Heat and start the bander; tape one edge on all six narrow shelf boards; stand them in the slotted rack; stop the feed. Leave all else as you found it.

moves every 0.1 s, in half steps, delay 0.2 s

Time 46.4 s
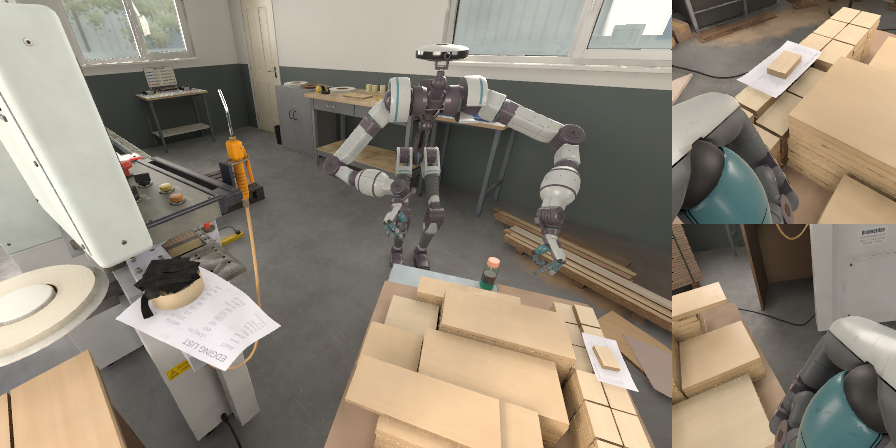C532 R578716556534577447412506453000t530554600i526560654m508555593e503673676 L715729507452587490452484586000t530445600i526441653m509445593e777619622

R553558496494516500500e583548499
R532538496496510501500e552528499
hold
R502504501
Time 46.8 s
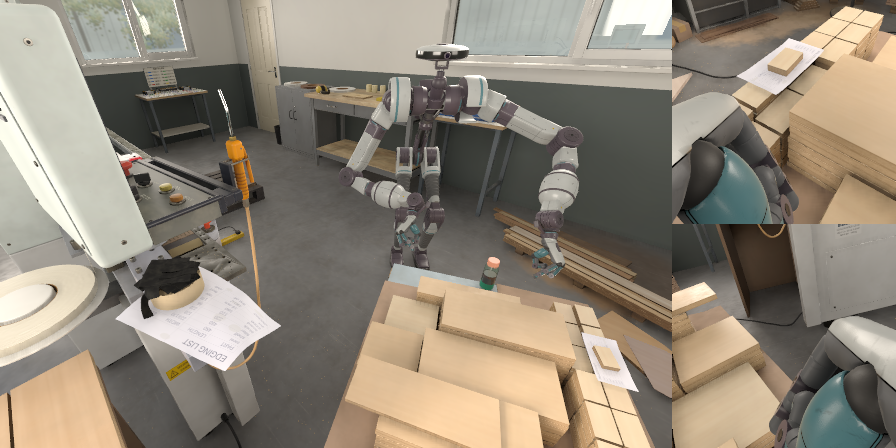C532 R590729554526574438407503464000t530554600i526560654m508555593e521684676 L715730507452587489452484586000t530445600i526441653m509445593e777619622

hold
hold
R509524482 L482516483498498499500
R517548461 L462534465
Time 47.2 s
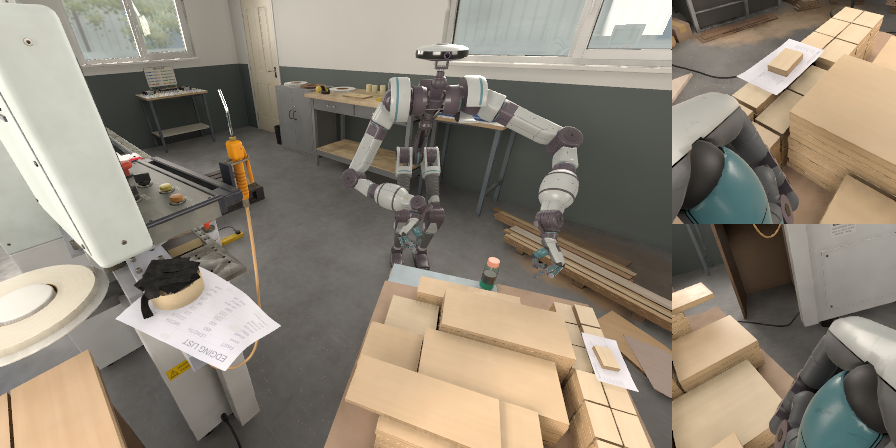C532 R591731554525574438406503465000t530554600i526560654m508555593e521684676 L715730507452587489452484586000t530445600i526441653m509445593e776619622

R518568439e540514457 L446558446
R511572428e541512447 L449570437501500498500
R511576435e546512452 L450578445
R517574451500502500500e550512462 L456576463
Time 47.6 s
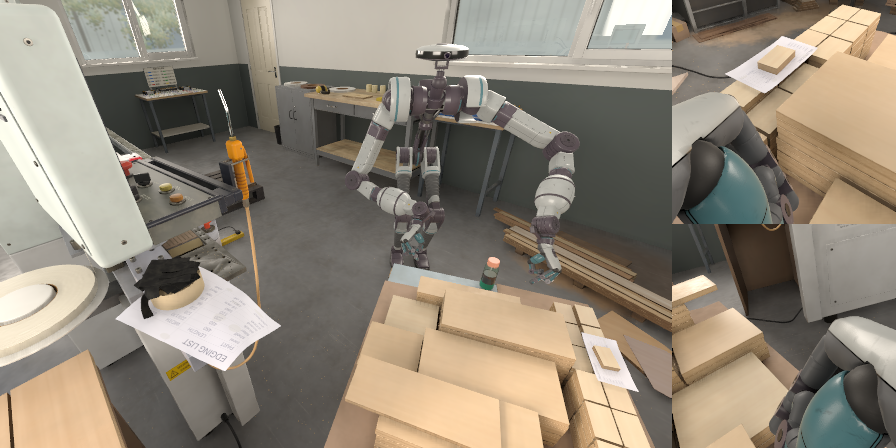C532 R594741545525574438406502465000t530554600i526560654m508555593e529687668 L707738499452587488451485586000t530445600i526441653m509445593e766628613

R523564469 L464566486
R524552481 L471554499498500499500
R516538494 L484540504
R505524497 L493526502
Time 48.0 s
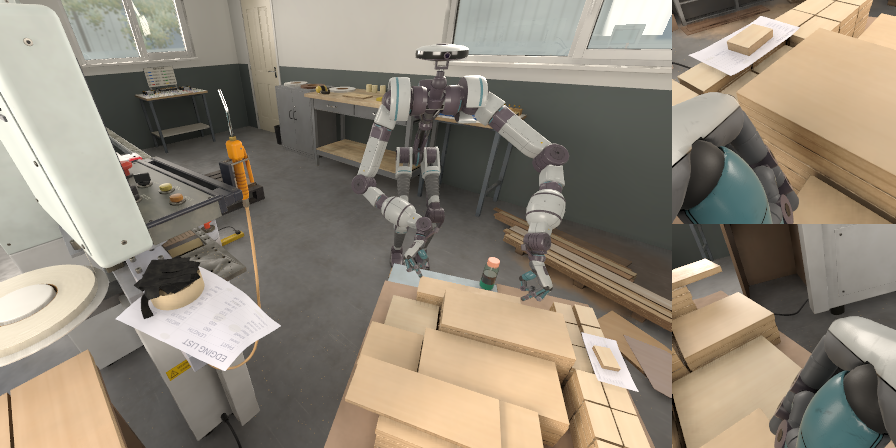C532 R598756536525574438406502466000t530554600i526560654m508555593e539689662 L699753493452587489451484586000t530445600i526441653m509445593e754638607

R500516500 L500516500
R500512500 L500512500
L498506499
R499506502 L500502500
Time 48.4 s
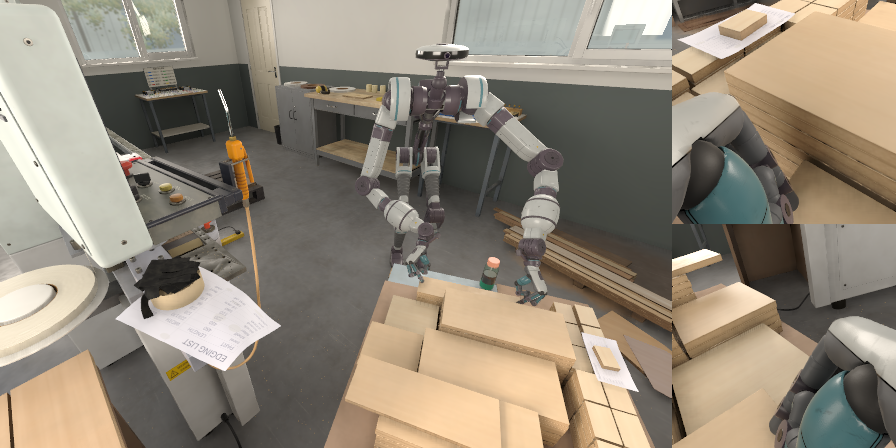C532 R599760535525574438406502466000t530554600i526560654m508555593e541690662 L697758493452587488451485586000t530445600i526441653m509445593e751641607

hold
hold
hold
L501506498e496494491
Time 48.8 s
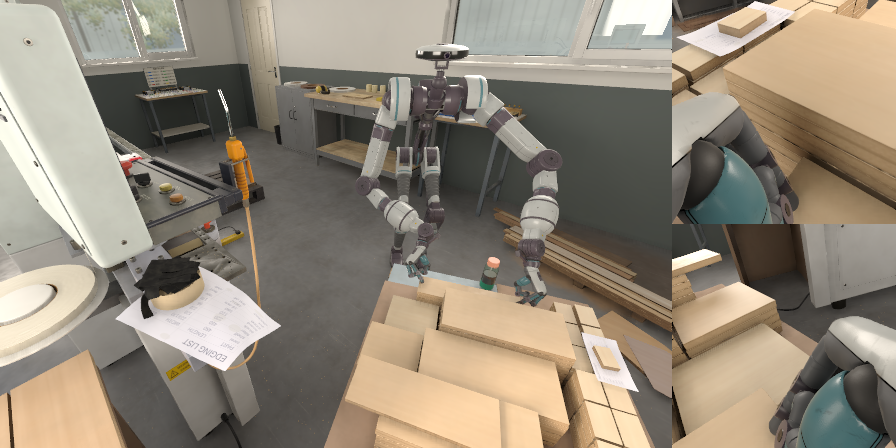C532 R599761535525574437406502466000t530554600i526559654m508555593e541690662 L697759493452587488451485586000t530445600i526441653m509445593e751642607

L499508498e494496490
Ri499501500 L498508499502502501500e495498495
Li500499500e496502499
hold
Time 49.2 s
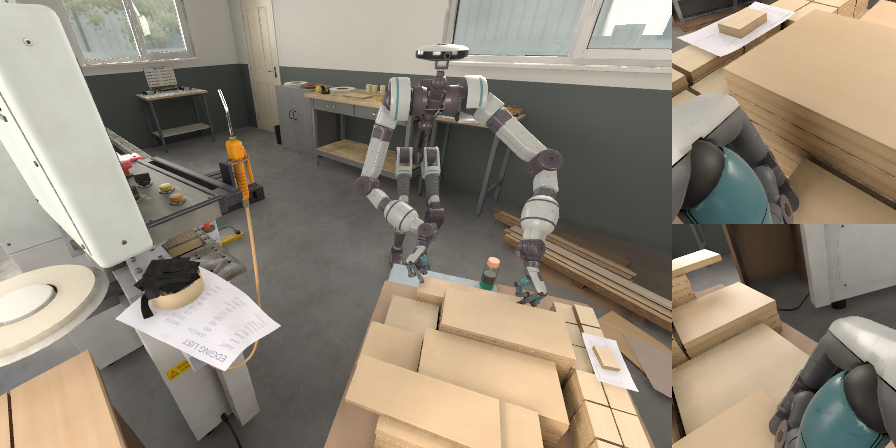C532 R599761535525574437406502466000t530554600i526559654m508555593e541690662 L697759493452587488451485586000t530445600i526442653m509445593e751641606

Li500501500
R499504502i499502501 L500504500i500499501
R491498504 L509496496i500499500
R478492506e474494505 L520490489i499496501
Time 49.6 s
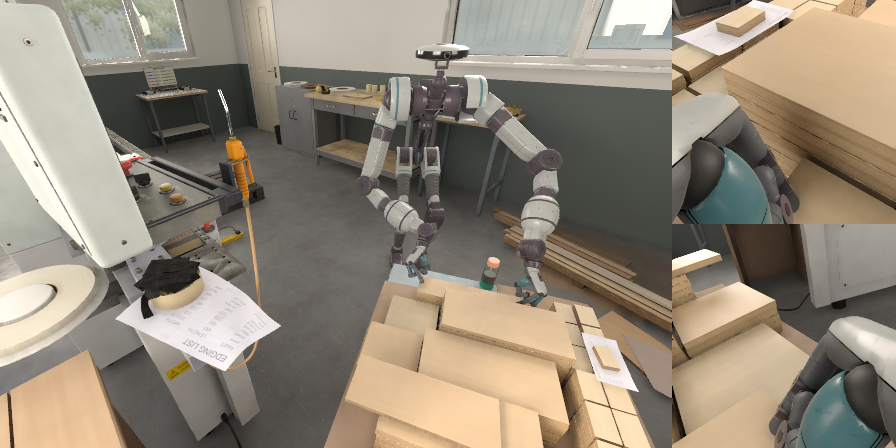C532 R599761535525574437406502466000t529554600i526559653m508555593e541690662 L697759493452587489452484586000t530445600i526443652m509445593e750641606

R464494511e463490509 L533492484
R461500514i500499500 L538498483
R470514513 L532514488
R483524508 L516524494
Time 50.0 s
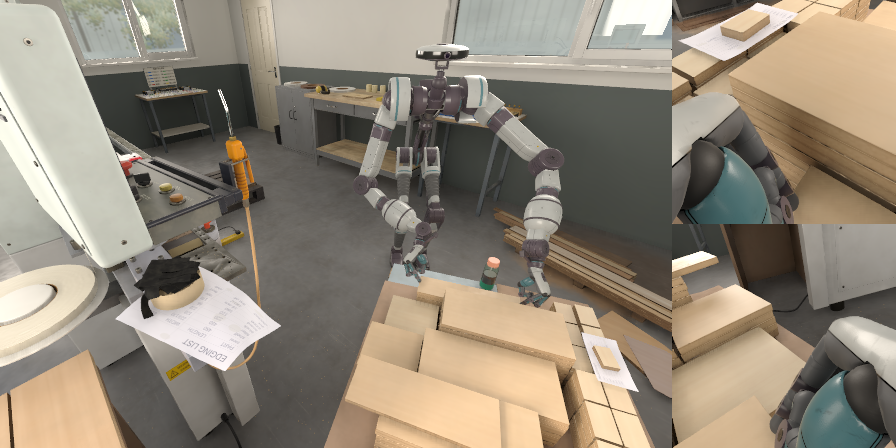C532 R594760537525574438406502466000t530554600i526561654m508555593e535689664 L702758490452587489452484586000t530446600i526441653m509445593e751638604

R493528502 L505526497
R501522498 L500522500
R514510495 L486512505
R525504492 L477504508
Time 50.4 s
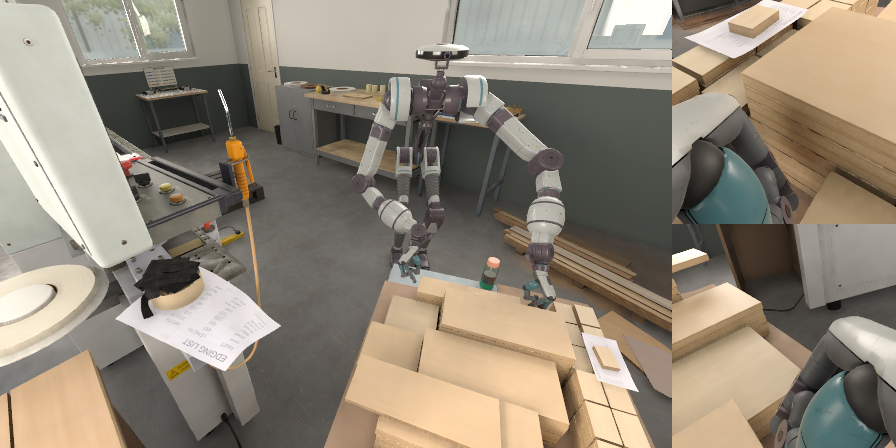C532 R591764538525574438406502466000t529554600i526560654m508555593e535689665 L705762489452587489452484586000t530446600i526441653m509445593e748640603

R529500493e518504486 L476500512e504508509
R524500494 L478502513e504508509
R524500496 L476502514e504508509
R528500495i501495499 L469504515e501510511
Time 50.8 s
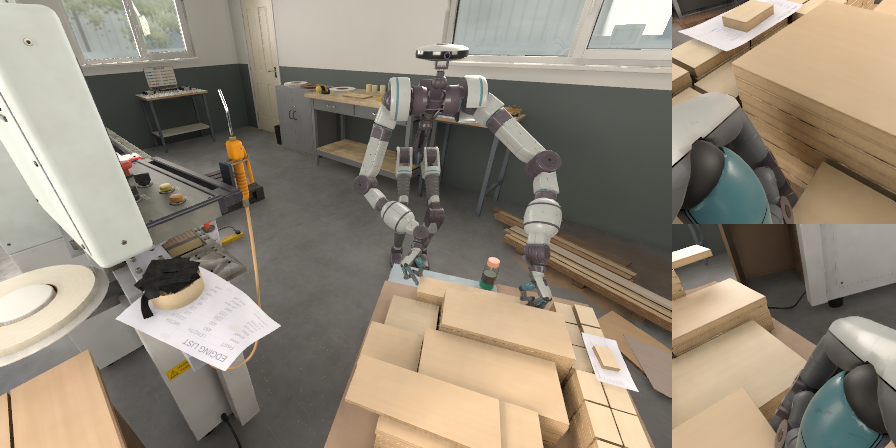C532 R595765537524574438406502466000t529554600i525562654m508555593e539690663 L702763491452587489452485586000t530446600i525438654m509445593e748642604

R531502494i501493498 L467506514e498510508
R531504494501498498500i502488496 L467508514i501507498e496510507
R527504493i503482495 L468508512i501508498e495508503
Ri504479494 Le494508500
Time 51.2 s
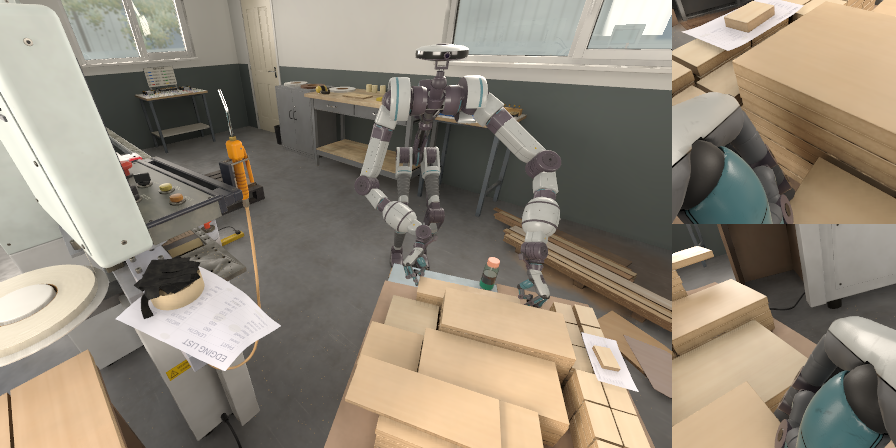C532 R597765537523574437406501467000t530555600i524574657m508555593e541690662 L701762492453587488451485586000t530445600i524431656m509445593e749642606

R520504493i504476493 Li502513497
Ri504474492 Li503517495
R520500493i505473492 L474508505i503519495
R519484497i505471491 L478492506i504521494
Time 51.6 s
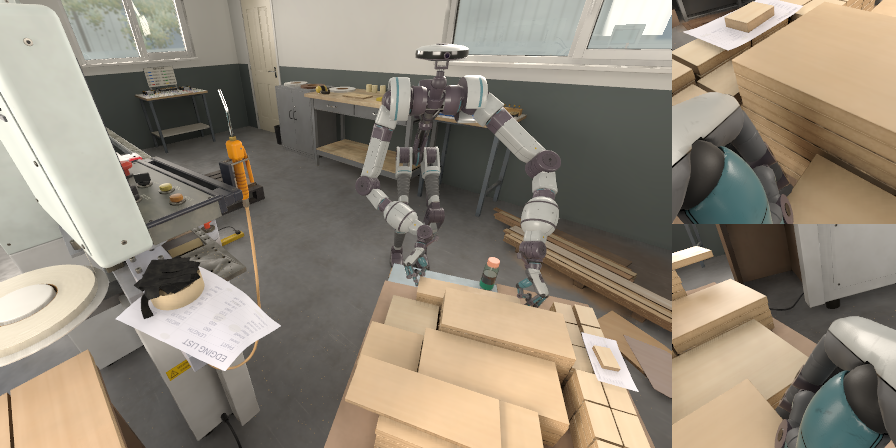C532 R597765537523575437405501467000t530555600i523575657m508555593e541690662 L700762493453588488450485586000t530445600i524426657m509445593e750643607

R518464501i505470490 L481470507i504523493
R520430501i504472490e480494505 L480440511i504527492e538464506
R523406506e476492504 L477412517i505529491e551450511
R525390507i504478491e477492502 L476394519i505531490e557440513
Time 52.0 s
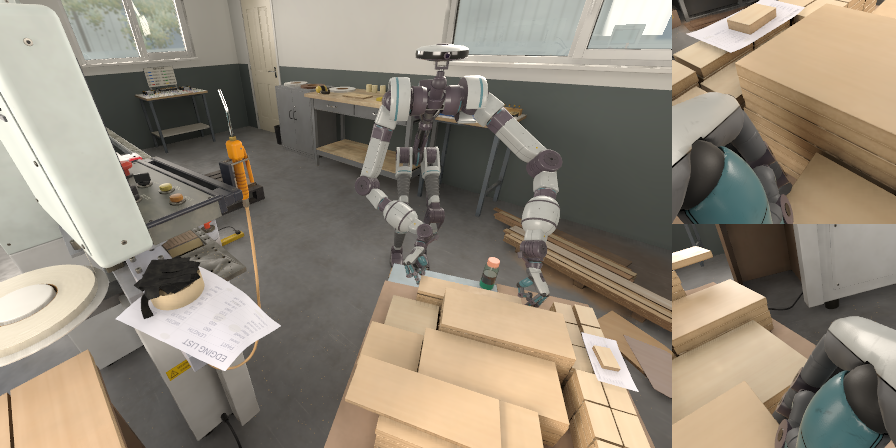C532 R597761538523575438405502467000t530555600i525565655m508555593e539690664 L702758493454588488450485585000t530445600i523424657m509445593e755639609

R520384503i504477491e478492498 L473388518501504504500i505531489e552438514
R504384493499492498500e465484493 L457390520501502504500i506533489e543446511
R481394485499490498500e449478489 L438400523501500504500i504534487e530460510
R469424477499488496500i504478491e445474487 L422432527501498504500i501537485e512484503
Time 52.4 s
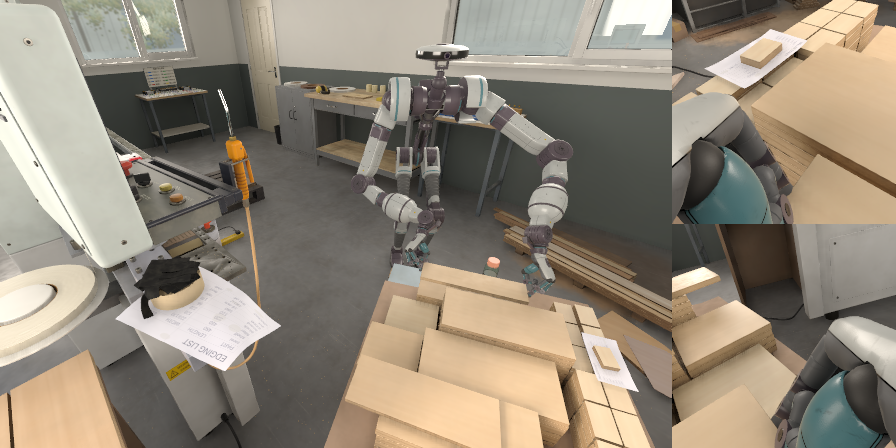C532 R597739540523575438406502467000t529554600i526563654m508555593e531687665 L703737495454588487449486585000t530445600i530426658m509445593e766627612

R465458474499486496500i504477490e447474490 L420462526501496504500i507537485
R464476474499486498500e448472492 L417482523502496507500i507537484
R464478474499486498500i505474489e450472493 L417484523502498507500i508538483
R464478474499486498500i505472488e450470493 L415486525501498504500
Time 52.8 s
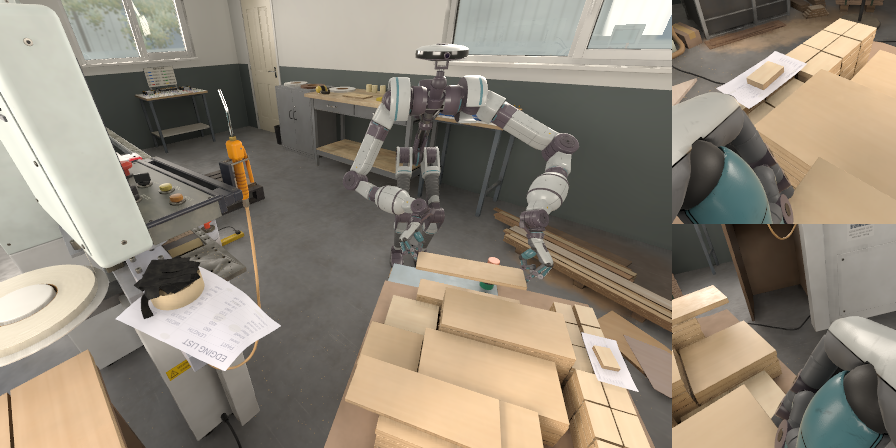C532 R586727537527575440408502461000t530554600i525565655m508555593e518681664 L695724499456588484443486581000t530445600i525433656m509445593e768625613

R467480475499486498500e455472492 L417486523501496504500i507535483
R490486483i506470487 L433492517
R513494491497492495500i507466485 L451498512i507533483
Ri507464484
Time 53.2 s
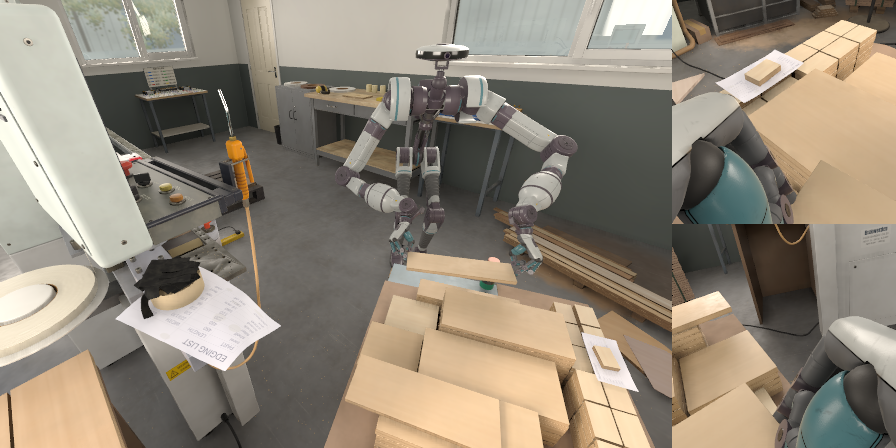C532 R574723533530576442410501456000t530555600i524569656m508555593e509675664 L685721502456588481439486578000t530445600i525439654m509445593e766628612

Ri507463483 Li507533482
R530494496499494498500i508462483 Li507533482
Ri508463482
Ri507464483
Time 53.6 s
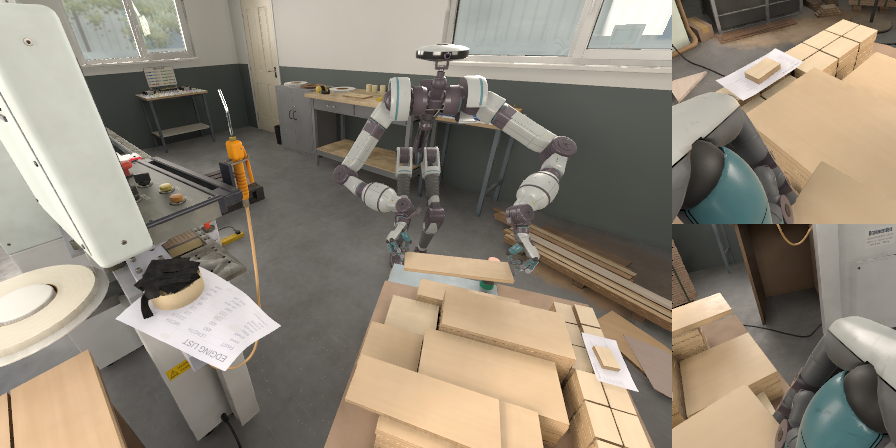C532 R573723533531575442411502455000t530555600i525567656m508555593e508675664 L685721502456588482439485578000t530445600i526439654m509445593e766628612

Ri508464481 Li508534481
Ri508464481 L461500508 B501499498
Li508535481 B504495495
Ri507466482 B508490491
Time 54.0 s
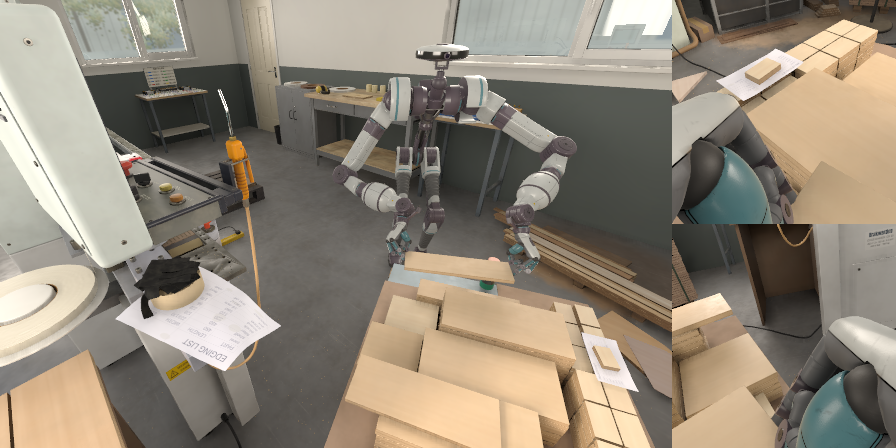C532 R573723533530575442411501455000t530555600i525562654m508555593e508675664 L685721502456588482439486578000t530445600i525438654m509445593e766628612

B512486486
R529500493 B515482482
B518478478
B521475475
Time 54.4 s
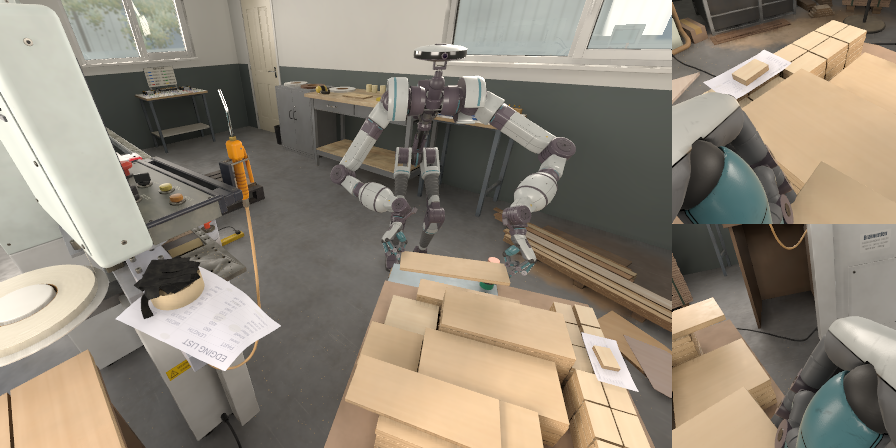C532 R564723531529575441409501458000t530555600i525561654m508555593e501675665 L675721497455588483441486579000t530445600i525438654m509445593e757628603

B524472472
B526468469
B528465466
Ri507466481 B529463464
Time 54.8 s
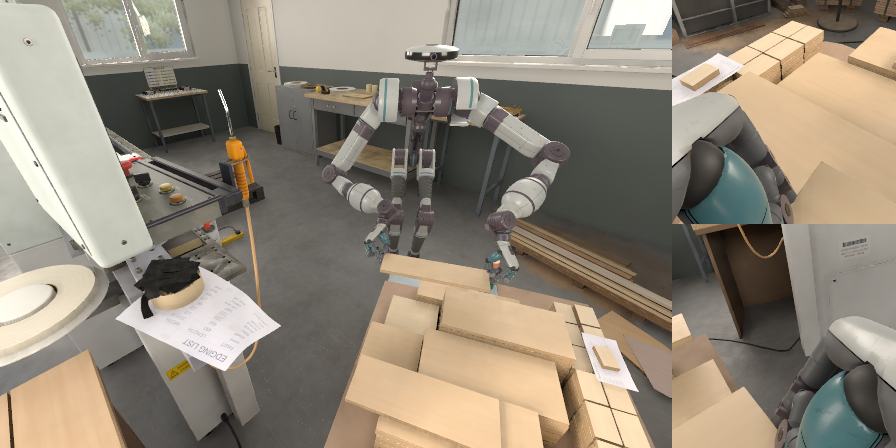C532 R540723528524575439407501464000t530555600i526561654m508555593e486675666 L648721486454588486447486584000t530445600i525438654m509445593e736628585

B531462462
B532460461
B533459460
B533458460
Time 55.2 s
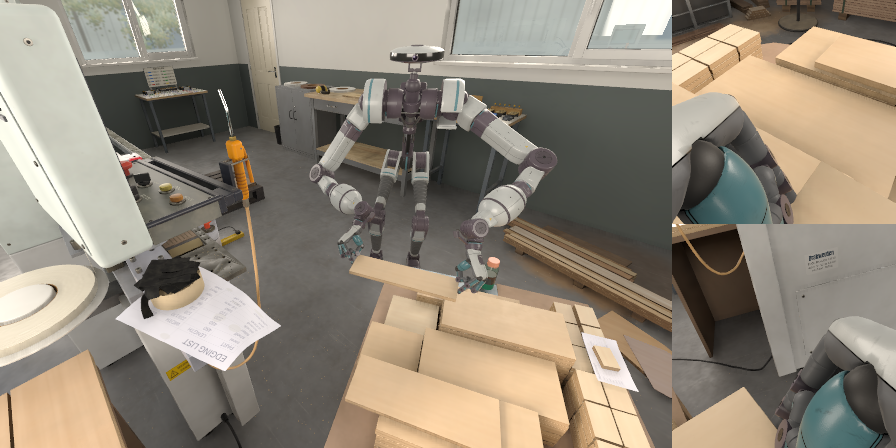C532 R505723528518575437403501475000t530555600i526560654m508555593e466675671 L609721474453588491456486589000t530445600i525438654m509445593e706628562

Ri507467482 Li508536480 B533459459
B533459460
B532460461
B531461462
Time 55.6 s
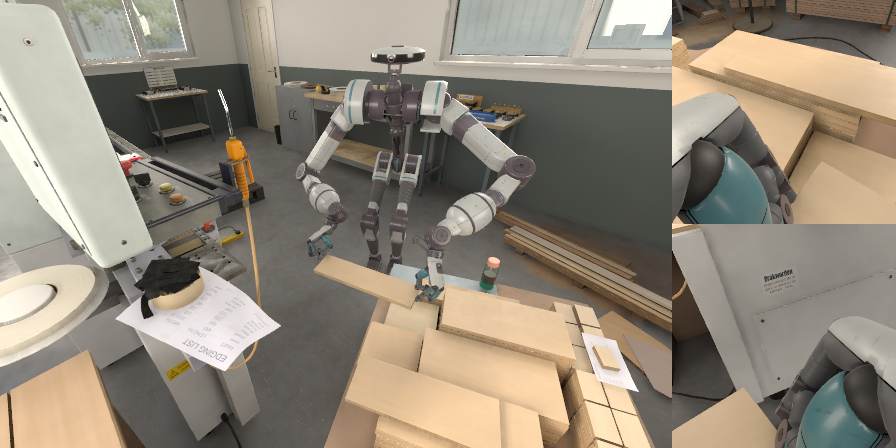C532 R467723531510575435401502486000t530555600i526561654m508555593e445675678 L563721466453588497467485593000t530445600i525438654m509445593e671628542

B530463463
B529465465
B526468468
B524471471
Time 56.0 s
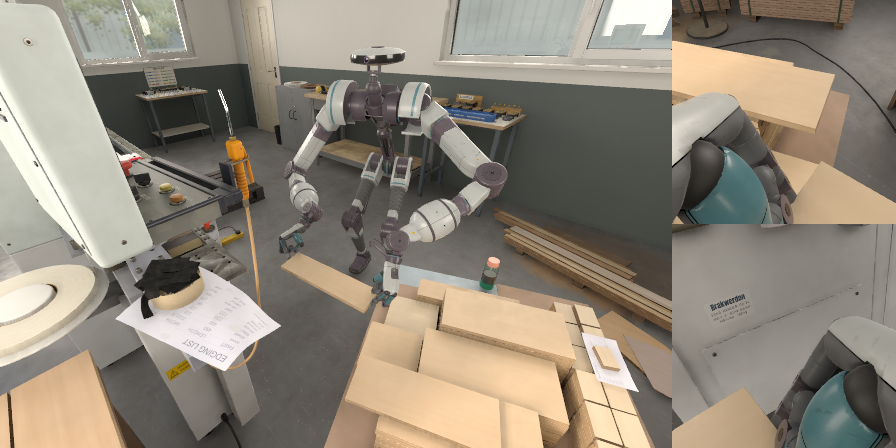C532 R432723538503575434400502497000t530555600i526561654m508555593e427675686 L521721463453588502477486596000t530445600i525438654m509445593e637628527

B521474475
B519477478
B515481482
B512486485
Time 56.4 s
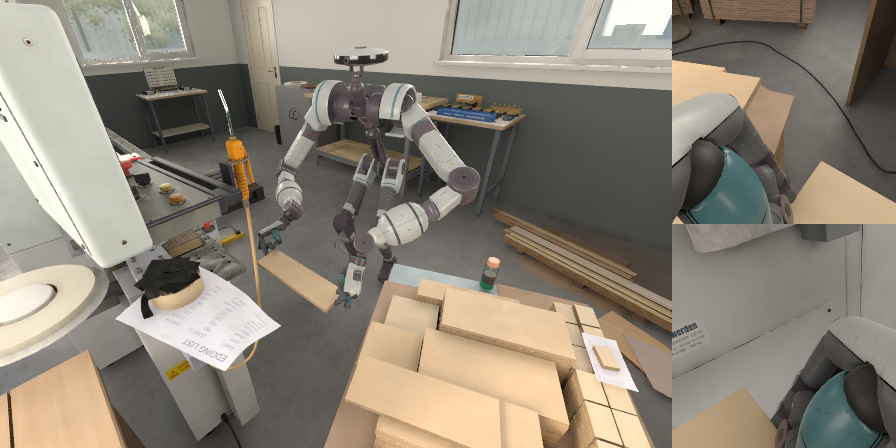C532 R407723545498575434400502505000t530555600i526561654m508555593e414675693 L489721463453588506485486598000t530445600i525438654m509445593e611628518

B509490490
B506494494
hold
hold
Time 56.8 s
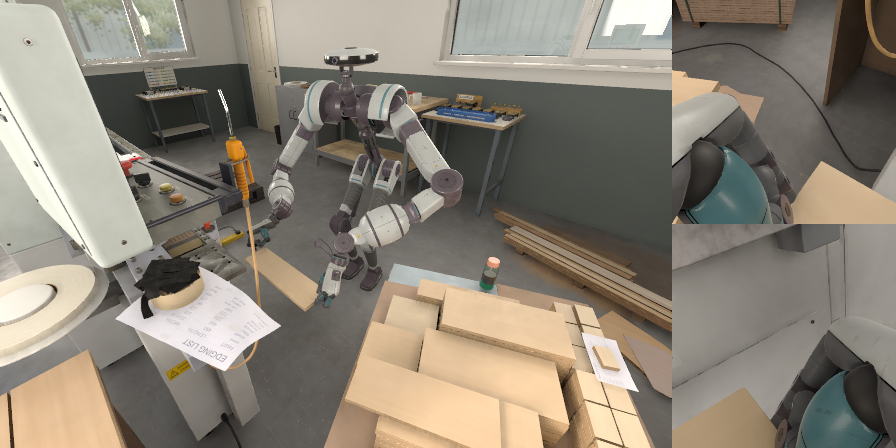C532 R395723550496575434400502509000t530555600i526561654m508555593e409675696 L474721465453588507489486598000t530445600i525438654m509445593e600628515

hold
hold
Ri507466481
hold
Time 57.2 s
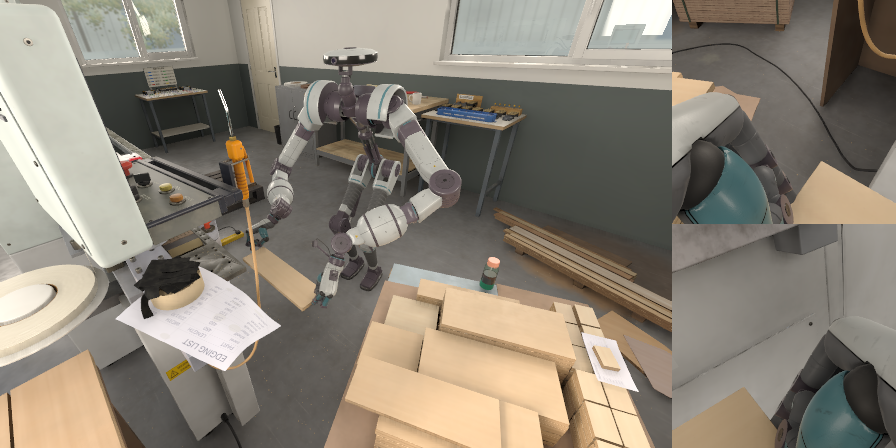C532 R395723550495575434400501509000t530555600i526561654m508555593e409675696 L474721464453588508489486598000t530445600i525438654m509445593e600628515

hold
hold
R524464480497498497500 L470474527503508505500
R522432479497500497500e497500481 L470444525503510505500
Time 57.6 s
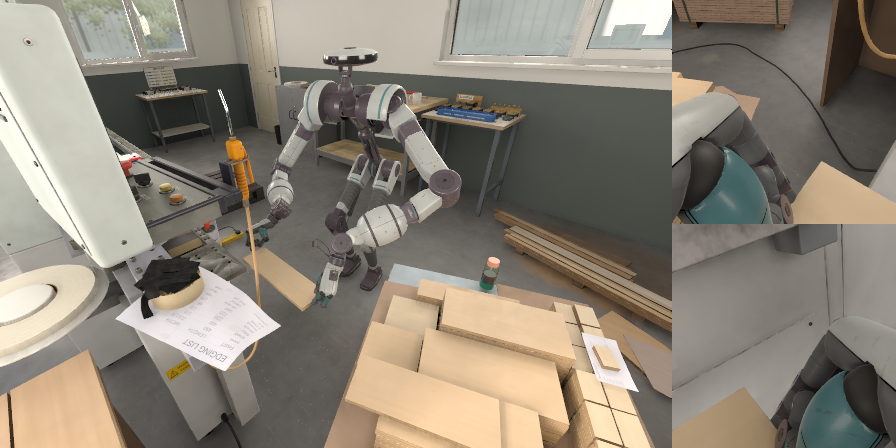C532 R395723550495575434400501509000t530555600i526561654m508555593e409675696 L474721464453588508489486598000t530445600i525438654m509445593e600628515

R522400479497500497500e486494476 L469410523
R522390479e480490474 L469394525501508502500
R520380478e477488469 L467382524i508535481
R518378478e476486465 L469380525
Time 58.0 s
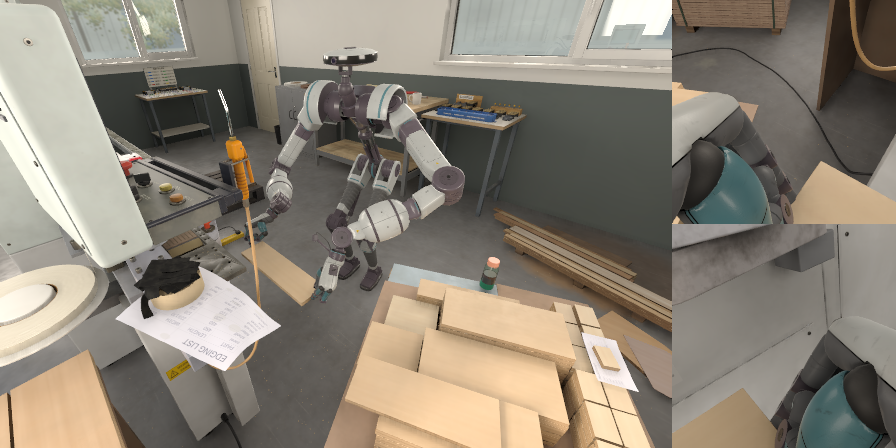C532 R395709550494575434401502511000t530555600i526560654m508555593e406673695 L473708464453588508491486599000t530445600i525438654m509445593e604621514

R520380478i507467482e475486460 L469382525
R521380477e477486455 L469382525
R518380478e477486448 L469382525
R520380478e478486444 L469380523
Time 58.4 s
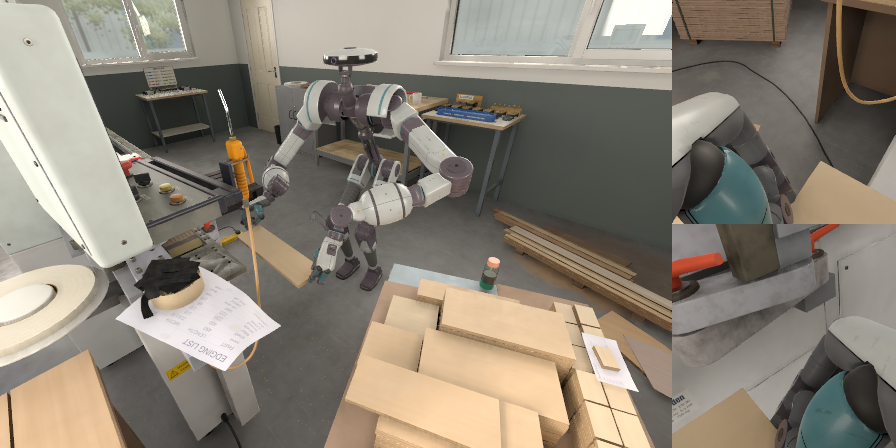C532 R394685549494575434401502512000t530555600i526561654m508555593e399669690 L473685463453588508491486599000t530445600i525438654m509445593e607611511

R520380478e477484438 L469380525
R520380478e477482432 L470380525
R518380478e476478427 L470380525503506503500
R516382477498494499500e476474425 L470382525503504503500
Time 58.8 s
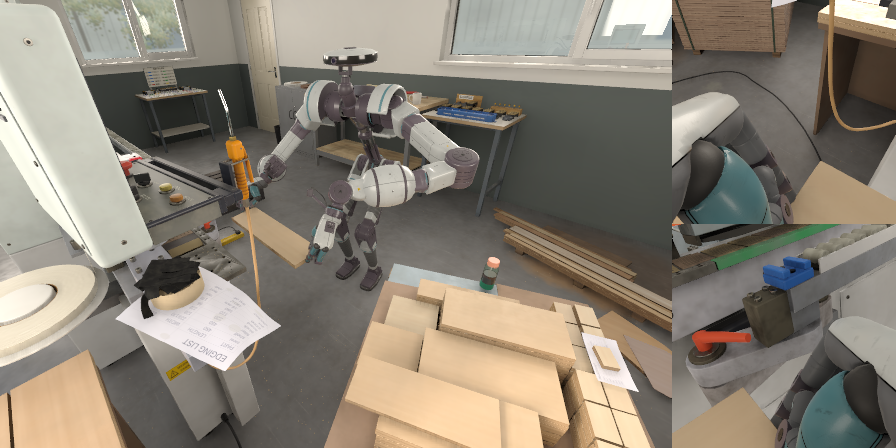C532 R393661548494575434401502512000t530555600i526561654m508555593e394664681 L472660463453588508491486599000t530445600i525437655m509445593e609602510

R509384473498492499500e475468423 L469382525
R499392465499490498500e475466423 L462390519503504503500
R476418444e478466428 L436418498503504503500i508537480
R452452423e484470436 L408450473
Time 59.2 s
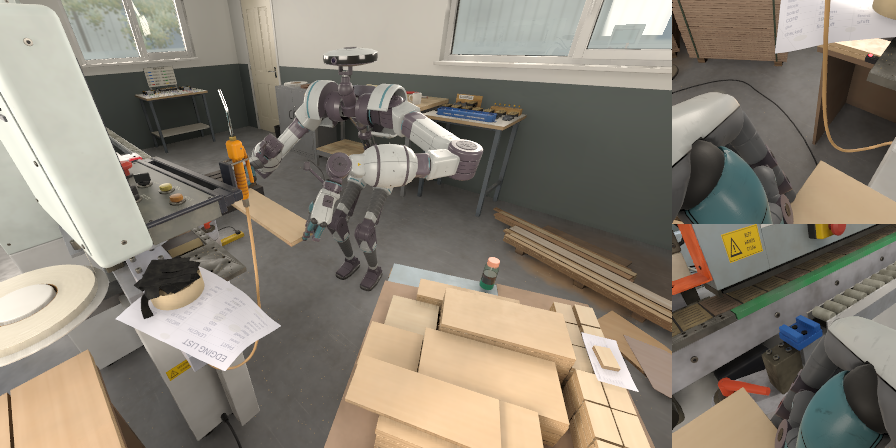C532 R392637547494575434401502511000t530555600i526561654m508555593e387657668 L471637463453588508490486598000t530445600i525437655m509445593e607594507

R437482411498494499500i507466481e490478445 L391482458
R437496411e496482453 L390494456
R454500424e498486460 L405500468
R474496441 L424496484
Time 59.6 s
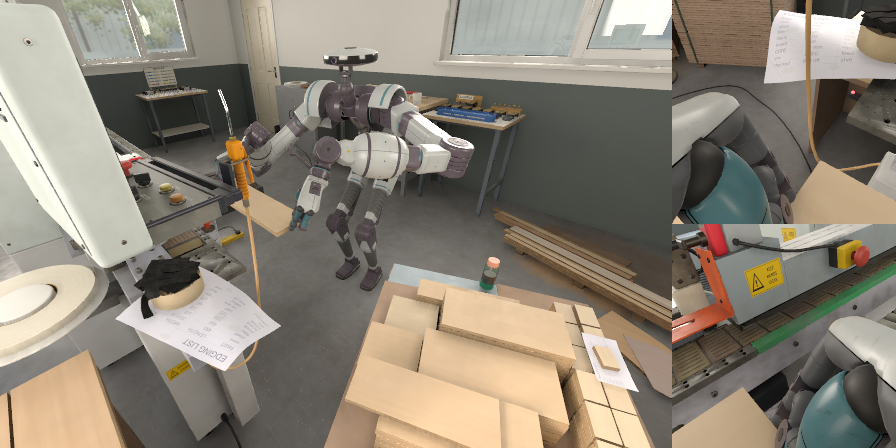C532 R377628535496575434400503510000t530555600i526561654m508555593e384651659 L458628452453588509489485598000t530445600i525437655m509445593e591593502

R498498462 L447496504499504504500
L464496519
hold
hold
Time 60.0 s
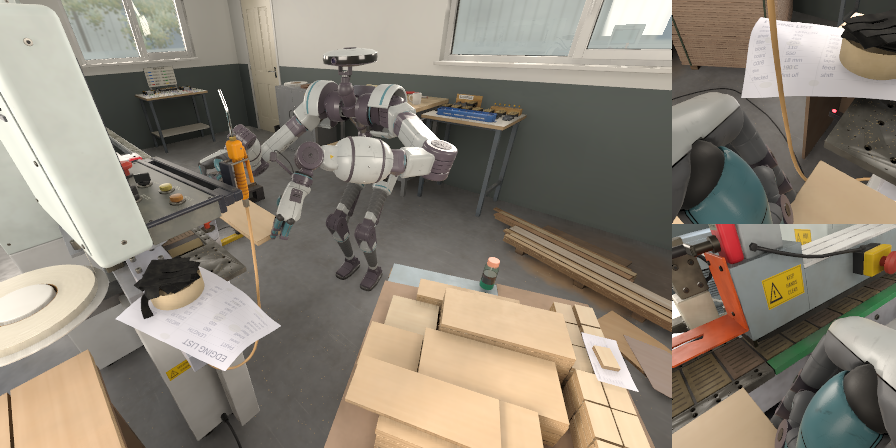C532 R369628528496575434400503509000t530555600i526561654m508555593e383649656 L449628444453588508489485598000t530445600i525437655m509445593e582593500

Ri507467482
hold
R515506473 L464500519
R501512457 L447502506
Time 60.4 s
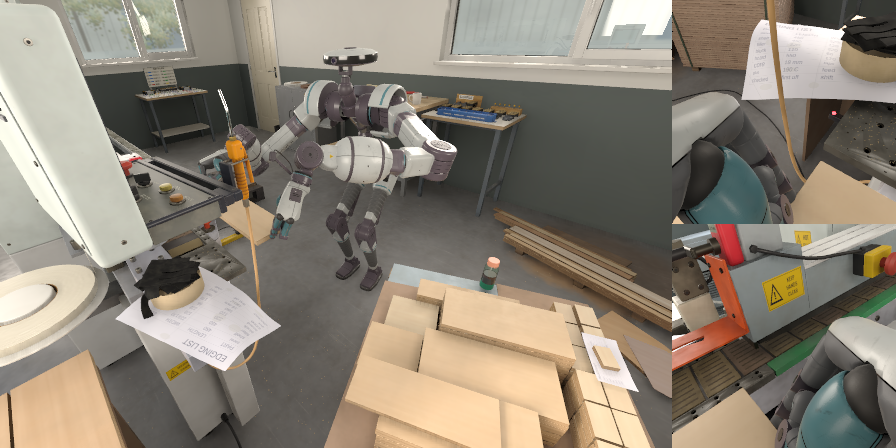C532 R369628528495575434400502510000t530555600i526561654m508555593e383649657 L449628444453588508488485598000t530445600i525437655m509445593e583593500

R481518439 L425506488e432502492
R464520424 L406514473e411500491
R454522415 L398518462e398502493
R451522412 L398520456e391506498
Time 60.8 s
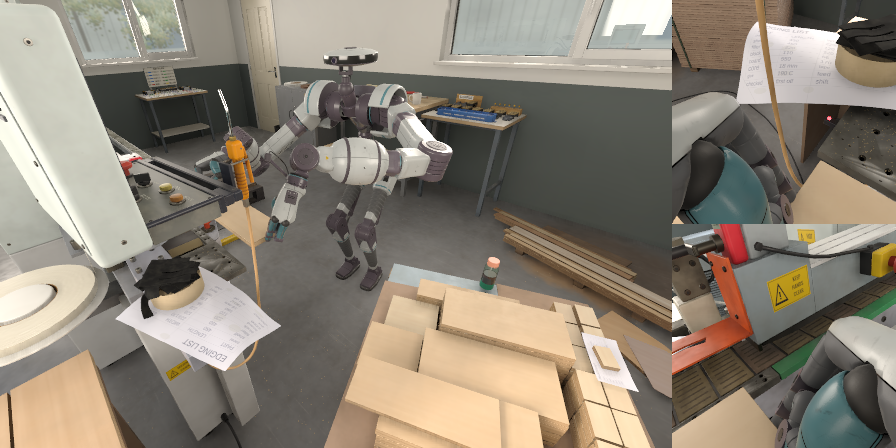C532 R363630522495575434400502510000t530555600i526561654m508555593e383648653 L443628439453588508488485598000t530445600i525437655m509445593e573593499

R454520415 L404516458e394506503
R462520426 L414518467e403506505
R473520439 L428518477e423506508
R486518451 L441518488e440508509
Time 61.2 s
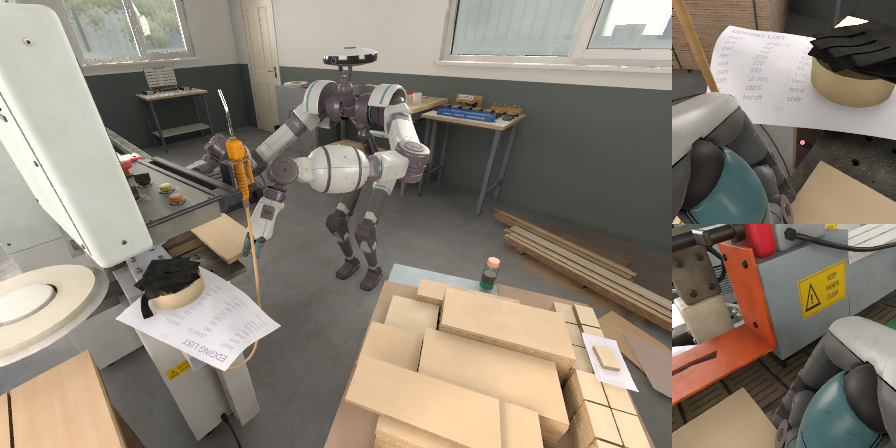C532 R348635509496575434400503509000t530555600i526561654m508555593e383645644 L429633425453588509489484598000t530445600i525438654m509445593e553594499

R494516469 L465514491i507535481e462504504
R492510490 L498508483
R494502500 L520488480
R495498505i505476486 L523462492
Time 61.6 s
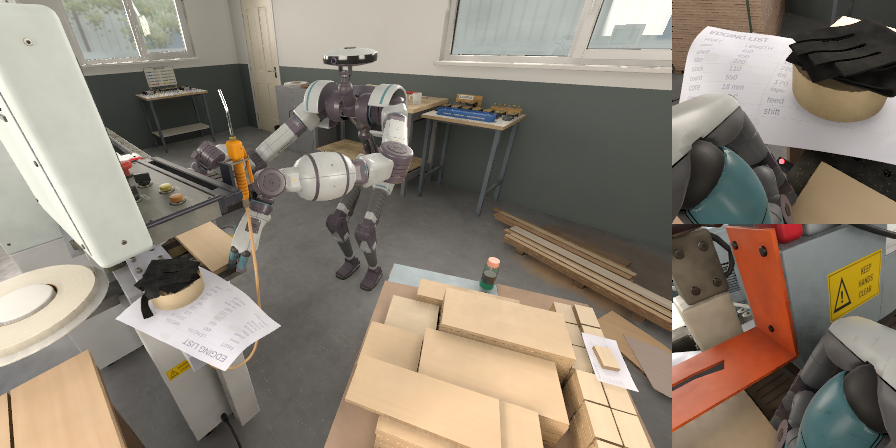C532 R341639503496575434400503509000t529554600i527555652m508555593e384644642 L423637418453588509490484598000t530446600i526444652m509445593e547594500

R497498505i504483490 L513450522t500498499i506525483
Rt500502499i504482489 L501468566i501505497
Ri501496498 L487490602t500498500i499493503e542500497
Rt500502500i501497498 L482502615i498490504e535506499
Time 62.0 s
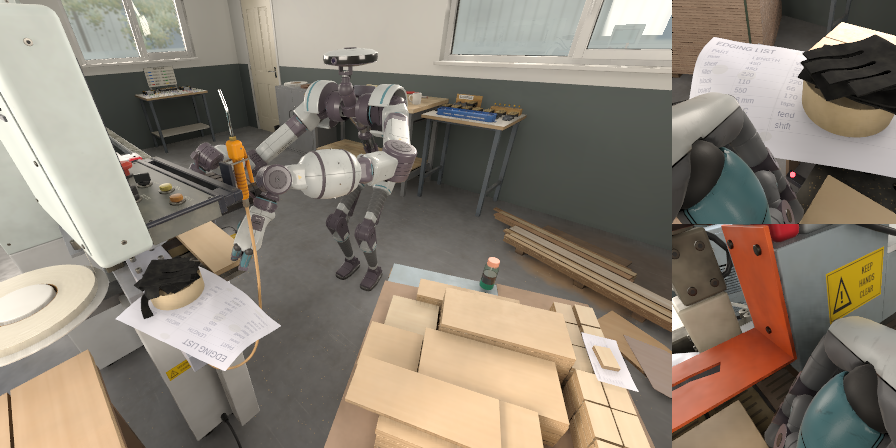C532 R340639504497574433400503507000t529551601i528547648m508555593e384645643 L427630419451587509491485598000t529449601i529457646m509445593e552593499

Ri501497498 L477508616i498491504e521508499
Ri500500499 L470520612t500498499i499494503e506514502
Rt501502499i499502501 L462530595e489516503
Rt501502499i498506503 L456536565i500499501e472518505
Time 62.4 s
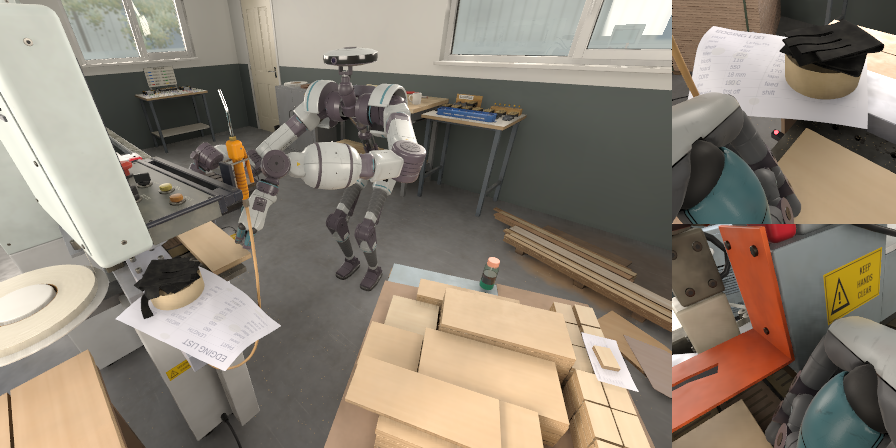C532 R340639504497574433400503507000t529553601i528548649m508555593e383645643 L423630443451587508491485598000t529447601i527445651m509445593e558595499

Ri498506503 L450534524i499498501e457514505
Ri499505502 L443522481i500499500e440504507
Ri499504502 L440508453i500498501
Ri499503501 L444502446i500499500
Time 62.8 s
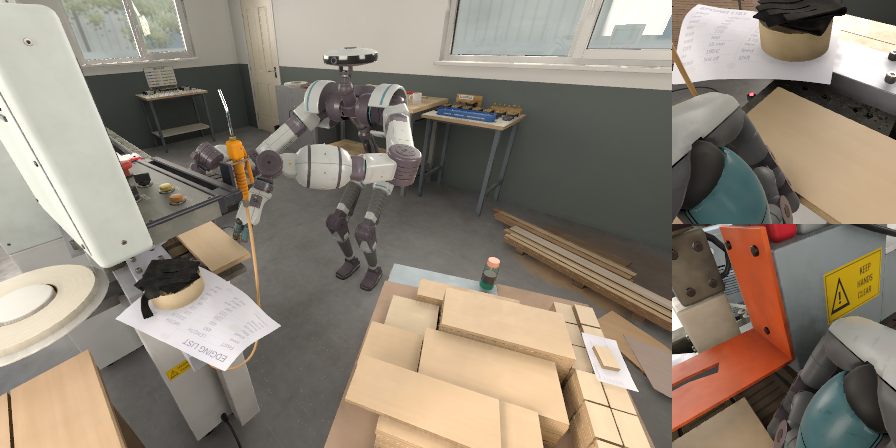C532 R340639504497574433400503507000t530554600i526556652m508555593e383645643 L414637453452587509491485598000t529446600i526442653m509445593e549597500

Ri500501500 L458502458i499497501
L474500474
R510500509i499500500 L490500483i498490504
R531502531i500501500e495510534 L501504488
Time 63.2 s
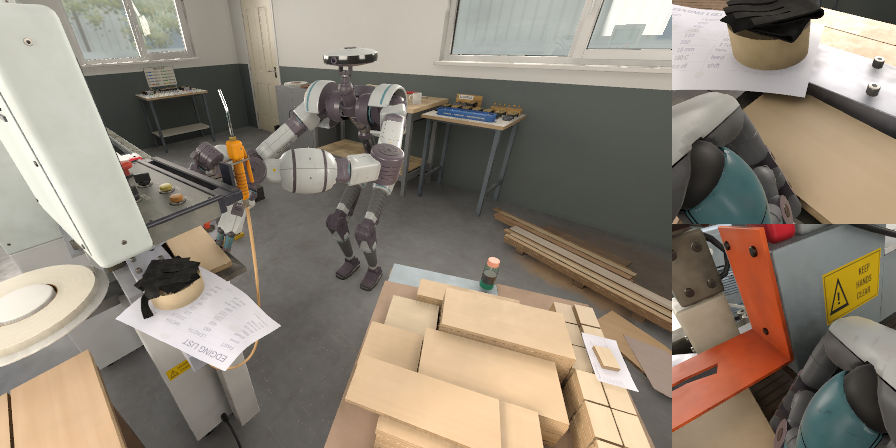C532 R340639505497574433400503507000t530554600i526560654m508555593e384644644 L404637445452587510492484598000t529445600i527448651m509445593e538597502

R552502530i500499500 L507502488i498489504
R563500496 L511502482i498488504
R565504449 L523502469i498488504
R560506415e529496421 L544504445i498488504e531492494
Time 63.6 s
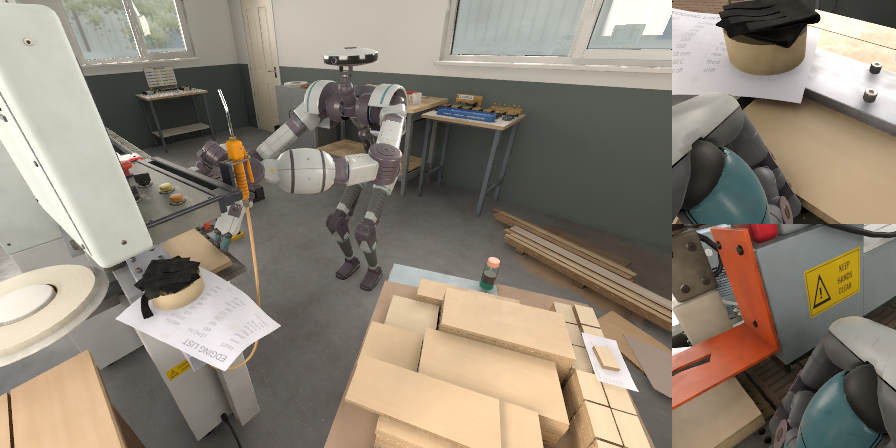C532 R347638510497574433400502507000t530554600i526560654m508555593e384647647 L405637444452587510492485598000t529446600i527446652m509445593e538597502

R554508400e533488409 L565504426i498487504e544490491
R550504397e535484408 L578500417i497485505e550494491
R546506413e535488422 L581500420i497484505e552498493
R531504444 L582500425e551498495
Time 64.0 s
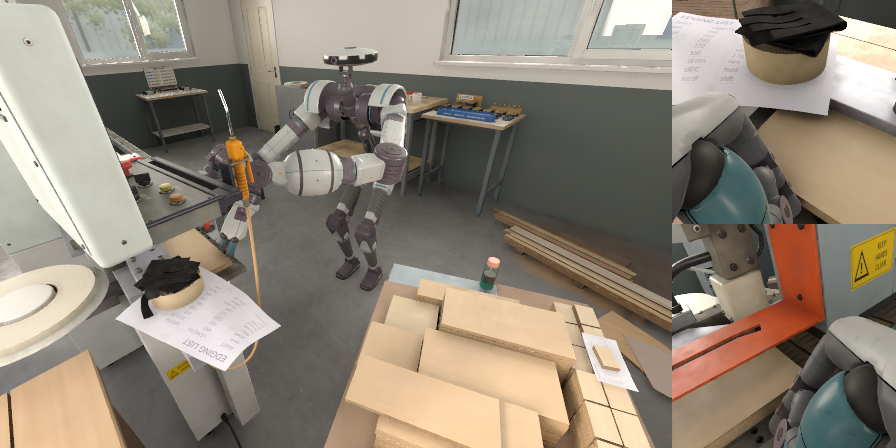C532 R359639493497574433400503507000t530555600i526560654m508555593e391646629 L414637434452587509492485598000t529445600i527447651m509445593e546596500

R515502473i500501500 L559500433e528496497
Ri499504501 L510504440i498486503e477494502
Ri499505502 L477506455i499497501e449494505
L478508475i500499500e464496503
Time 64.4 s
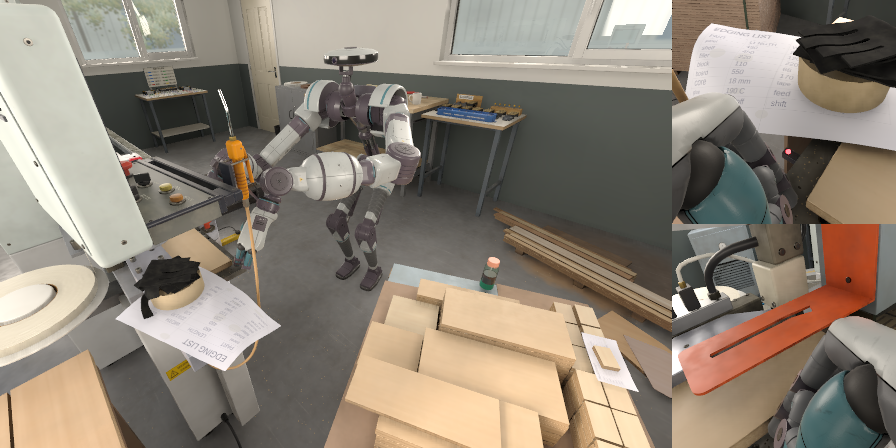C532 R366639483497574433400503507000t530554600i527556652m508555593e394645623 L428636420451587510492484598000t529445600i525436654m509445593e550595500

R495504497 Li500503499
Ri499507503 L501508498i500503499
Li501504499
Ri499508502 Li501505499
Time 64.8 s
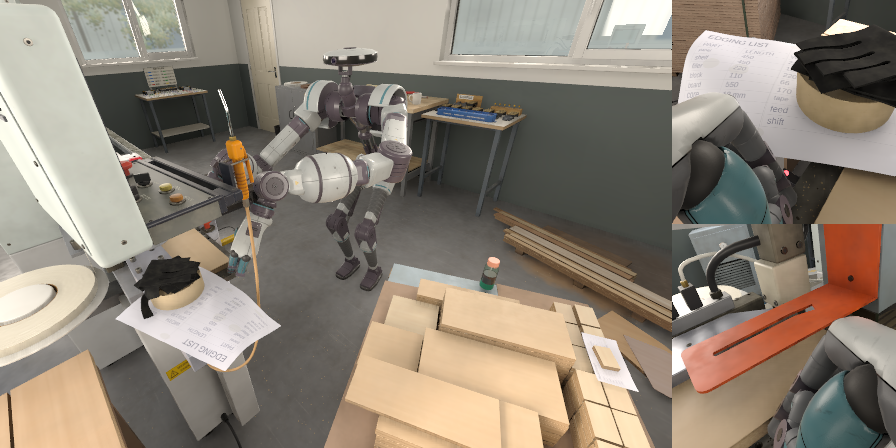C532 R366639483497574433400503507000t530554600i526556652m508555593e394645623 L425636415451587510491484598000t529445600i525437654m509445593e546594500

R492502498 Li501505498
Li500501500
Li500501500
Ri499508503 Li500499501
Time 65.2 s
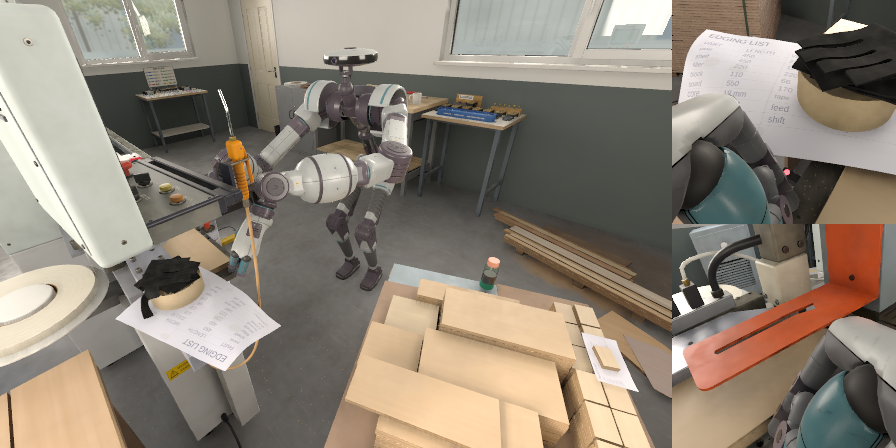C532 R366639483498575433400503507000t530553600i526556652m508555593e394645623 L425637415452587509491484598000t529445600i527443652m509445593e546594500

Li500499501
Ri498510503 Li500502500
Ri498511503 Li499499500
Ri498512504 Li499499500
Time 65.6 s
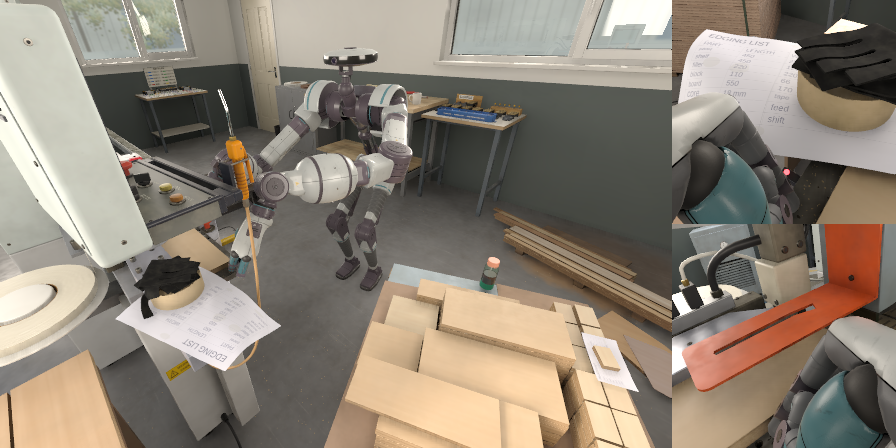C532 R366639483497575433400503507000t530554600i527556652m508555593e394645623 L424637415451587509491485598000t529445600i526441653m509445593e546594500

hold
Ri498513504 Li500498501
Ri498511503 Li500498501
Ri498511503 Li500499500
